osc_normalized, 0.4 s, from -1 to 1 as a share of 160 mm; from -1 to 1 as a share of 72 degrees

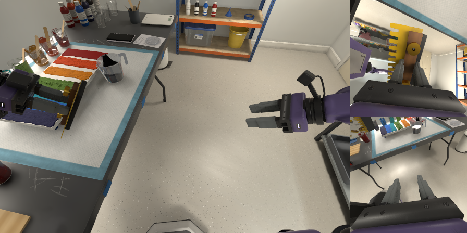R 407 -257 181, 41 71 -57, 87 -50 0, 46. L 449 255 230, 1 -82 -57, 100 1 0, 27. Base. Head -5 52. Camera 124 -7 565, 61 -5 -79, -9 -100 0

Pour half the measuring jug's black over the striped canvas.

[0.000, 0.000, 0.000, 0.000, 0.000, 0.000, 0.02, 0.000, 0.000, 0.000, 0.000, 0.000, 0.000, 0.99, 0.588, 0.000, 0.000, 0.000, 0.000]
